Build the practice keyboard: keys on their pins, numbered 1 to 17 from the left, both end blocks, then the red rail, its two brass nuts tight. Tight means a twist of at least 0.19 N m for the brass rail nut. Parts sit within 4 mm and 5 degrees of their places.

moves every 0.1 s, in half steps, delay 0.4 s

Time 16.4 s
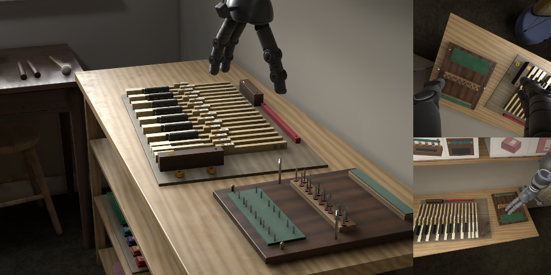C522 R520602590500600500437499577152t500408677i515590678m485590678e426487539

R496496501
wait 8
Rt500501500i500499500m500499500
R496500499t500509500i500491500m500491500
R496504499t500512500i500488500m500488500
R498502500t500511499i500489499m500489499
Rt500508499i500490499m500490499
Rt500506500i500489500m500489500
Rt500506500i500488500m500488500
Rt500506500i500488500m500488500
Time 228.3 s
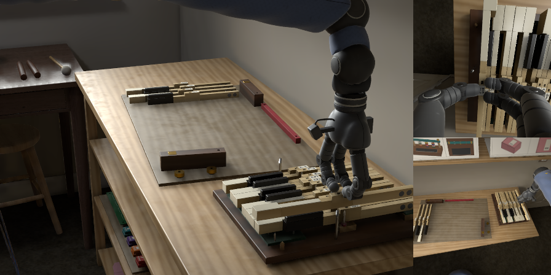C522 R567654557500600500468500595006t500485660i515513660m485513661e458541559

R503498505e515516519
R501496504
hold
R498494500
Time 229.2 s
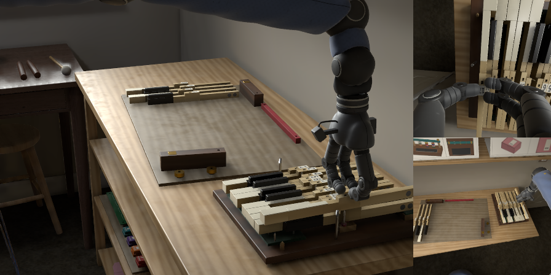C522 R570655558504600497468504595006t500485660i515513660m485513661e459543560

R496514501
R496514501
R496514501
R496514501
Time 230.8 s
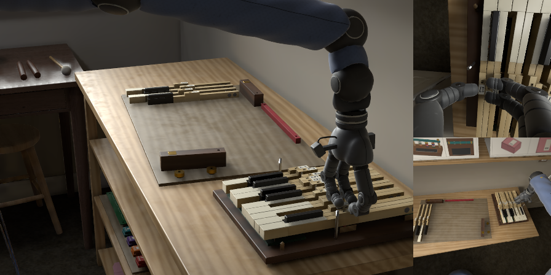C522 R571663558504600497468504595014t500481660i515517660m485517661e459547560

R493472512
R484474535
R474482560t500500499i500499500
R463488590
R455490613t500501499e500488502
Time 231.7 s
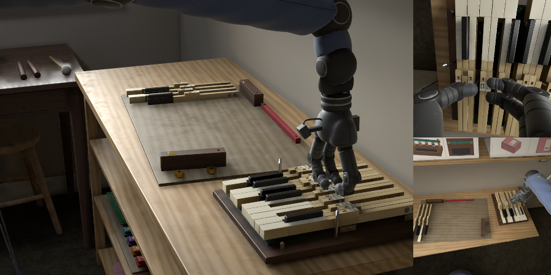C522 R563659578505600497468505595015t500480659i515518660m485518661e456542556

R450494626503502503500
R451496628e525498541
R452500628503502503500e526496545
R452502628e529502550
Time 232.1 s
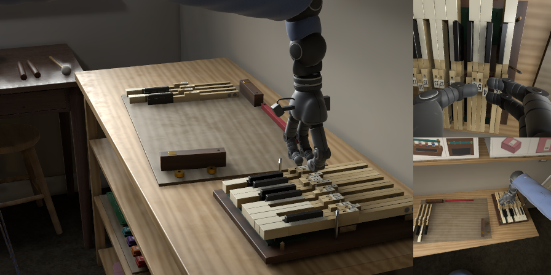C522 R552657605505600497469504595014t500481658i515518660m485518661e457540557

R450504626502502501500e530506552
R450504626502502501500e531508558
R451502624502502501500e530506560
R451502624502502501500e532508568
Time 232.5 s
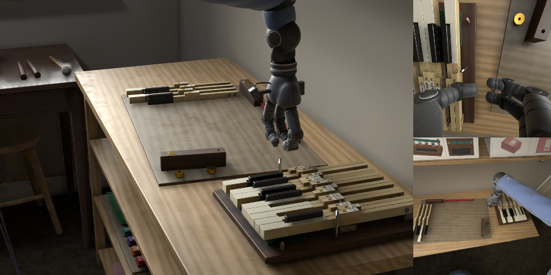C522 R543657629503600498471503596014t500481658i515518660m485518661e460539564

R450502626e531506571
R452504626502502501500e529508573
R452502626e528512577
R451502624502502501500e528512584
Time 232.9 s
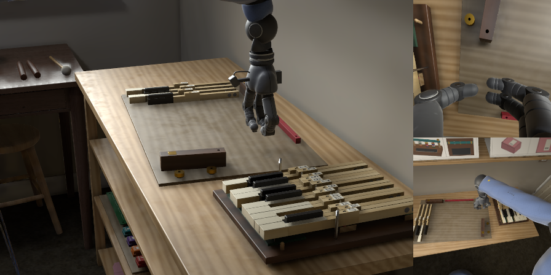C522 R533659657502600498472503596014t500481658i515517660m485518661e466539576

R451504624e523498591
R450504626502502501500e518480603
R450502626502502501500e516490601
R450500625502502501500e515508597
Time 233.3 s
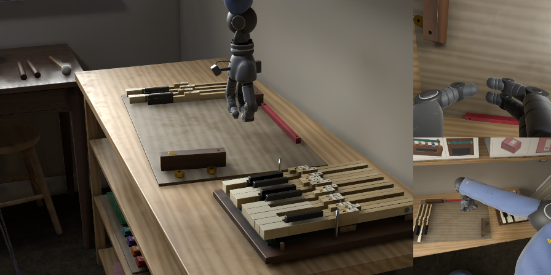C522 R522660685502600499474502596014t500481658i515517660m485518661e473539593

R451504622e512518594
R452504626e508516601
R451502624e503514607
R450502625502502501500e499518608
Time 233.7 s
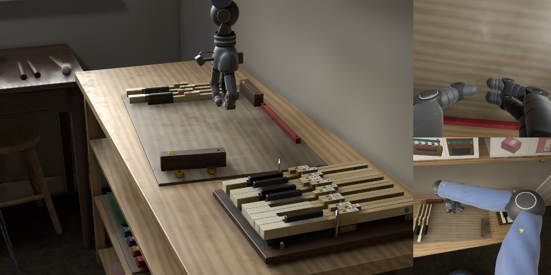C522 R512661712500600499475501597014t500481658i515517660m485518661e477536615

R451502624e494520607
R454502619e490518604
R458502602e487514592
R465502581e487516578
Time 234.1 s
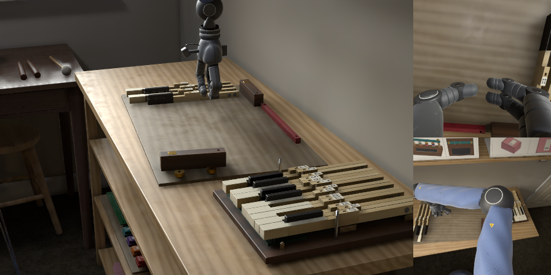C522 R501663740500600500476500597014t500481658i515517660m485518661e479538638

R475504556
R484508535
R492508518
R496504507
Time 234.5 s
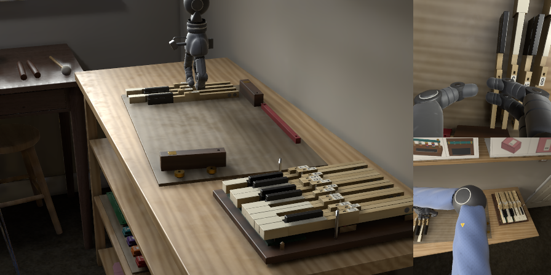C522 R492664764499600500477500597014t500481658i515517660m485518661e476541661

R497502503
hold
hold
hold
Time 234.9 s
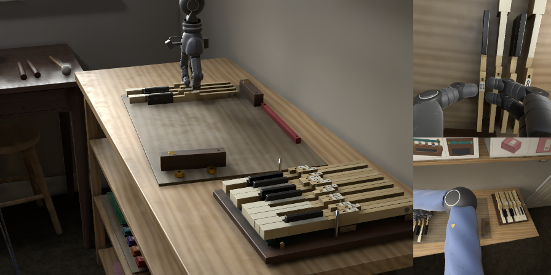C522 R489666771499600500477499597014t500481658i515517660m485518661e475544670

hold
hold
R500498500
hold
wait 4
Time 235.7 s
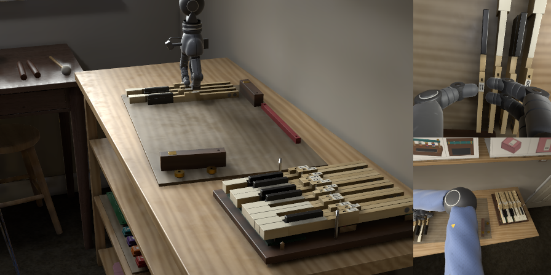C522 R490666771499600501477499597014t500481658i515517660m485518661e475544670

hold
R498502500
R499506502
R499512502
R496516501
R496514501
R498508500
hold
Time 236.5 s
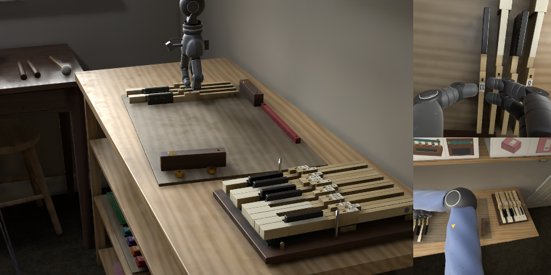C522 R490667772499600501477499597014t500481658i515517660m485518661e475545670

hold
Rt500504500i500496500m500495499
Ri500495500m500494499
Rt500504500i500495500
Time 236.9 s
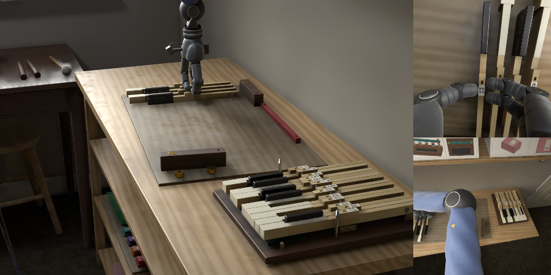C522 R490670772499600501477499597014t500481658i515517660m485518661e475547670

Rt500504500i500495500m500495500
Rt500499500i500495500m500500501
Rt500501499i500498499m500498499
Rt500504497i500497497m500497498
